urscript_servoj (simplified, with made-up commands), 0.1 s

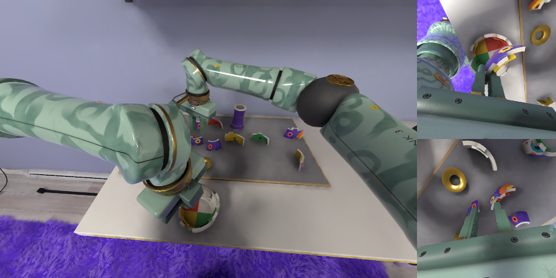R joints 106 7 -91 65 -121 106 -115, 596 -15 117, 4 4 -100, 65 75 6, 30. L joints 111 19 -87 133 125 -104 15, 332 22 143, 11 -10 -99, 75 -65 15, 8. Torso joints 238. Base. Camera 192 -8 460, 71 -8 -70, -11 -99 0
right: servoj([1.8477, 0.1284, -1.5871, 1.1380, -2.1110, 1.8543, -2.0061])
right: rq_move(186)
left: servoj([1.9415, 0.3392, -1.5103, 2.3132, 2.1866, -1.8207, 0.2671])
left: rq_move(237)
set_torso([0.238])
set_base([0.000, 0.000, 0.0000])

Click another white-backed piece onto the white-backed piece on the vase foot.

right: servoj([1.8474, 0.1272, -1.5873, 1.1356, -2.1111, 1.8537, -2.0069])
left: servoj([1.9410, 0.3405, -1.5102, 2.3129, 2.1868, -1.8211, 0.2658])
left: rq_move(255)
set_base([-0.014, -0.023, 0.0974])
